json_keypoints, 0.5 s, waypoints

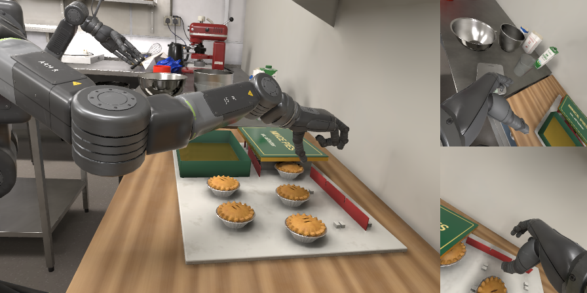R 636 -428 135, 46 3 -89, 86 -28 43, 68, tips 15 5 124, 24 86 126, 6 90 125, -10 40 66, -21 39 60. L 412 321 276, 47 -70 -54, -67 -68 29, 96, tips 15 12 123, 21 -106 124, 4 -106 125, -13 -107 122, -28 -104 102. Base. Camera 78 -942 375, 47 82 -33, 88 -48 7
{"right": {"points": [581.1, -432.0, 241.3, 598.2, -415.6, 115.7, 673.8, -440.5, 153.7], "thumb": [15.2, 4.7, 124.3], "index": [24.0, 86.1, 125.6], "middle": [5.8, 89.5, 125.3], "ring": [-10.2, 40.0, 66.2], "little": [-21.3, 38.5, 60.3]}, "left": {"points": [354.7, 404.6, 339.9, 372.5, 281.4, 292.5, 450.7, 360.2, 258.9], "thumb": [15.0, 12.0, 123.1], "index": [21.1, -105.6, 124.2], "middle": [4.0, -106.2, 125.3], "ring": [-12.6, -106.9, 121.5], "little": [-28.2, -104.4, 102.2]}, "base": [0.0, 0.0, 0.000]}

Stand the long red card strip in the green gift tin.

{"right": {"points": [647.9, -455.9, 220.2, 645.1, -432.8, 100.1, 690.2, -447.7, 105.7], "thumb": [15.2, 25.1, 124.4], "index": [23.7, 66.8, 125.7], "middle": [6.1, 65.8, 125.4], "ring": [-10.5, 39.9, 66.2], "little": [-21.0, 38.5, 60.1]}, "left": {"points": [355.1, 404.7, 339.6, 372.9, 281.4, 292.2, 451.2, 360.2, 258.8]}, "base": [-0.1, 0.0, 0.000]}
